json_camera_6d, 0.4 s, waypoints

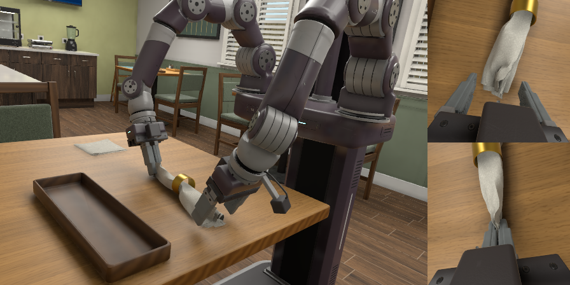R -154 71 874, 25 96 -12, -75 11 -65, 7. L 3 136 665, -41 70 59, 75 -11 65, 75. Base. Camera 332, 10 -96 -26
{"right": {"position": [-0.154, 0.071, 0.874], "rotation": [0.611, -0.253, -0.750, -0.752, 0.109, -0.650], "gripper": 0.007}, "left": {"position": [0.003, 0.136, 0.665], "rotation": [-0.518, -0.708, 0.480, 0.753, -0.112, 0.648], "gripper": 0.075}, "base": [0.000, 0.000, 0.000]}

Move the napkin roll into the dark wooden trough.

{"right": {"position": [-0.154, 0.071, 0.874], "rotation": [0.612, -0.253, -0.750, -0.752, 0.108, -0.650], "gripper": 0.004}, "left": {"position": [0.002, 0.145, 0.668], "rotation": [-0.518, -0.708, 0.481, 0.751, -0.107, 0.651], "gripper": 0.075}, "base": [0.000, 0.000, 0.000]}
